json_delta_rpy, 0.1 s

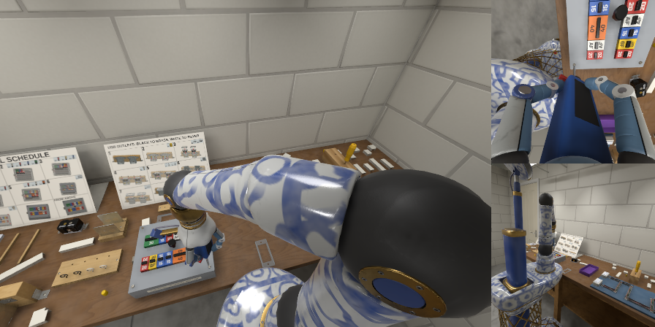R 277 188 1091, -1 1 -100, 84 -54 -1, 38, tips 0 -23 145, 24 15 145, -27 11 146. Base. Camera 21 130 1624, 72 -18 -67, -25 -97 0

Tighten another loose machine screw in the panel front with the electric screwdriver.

{"arm": {"position": {"x": -0.2, "y": 11.4, "z": 1.2}, "rotation": {"roll": 0.0, "pitch": 0.0, "yaw": -0.5}, "grip": 0.16}}
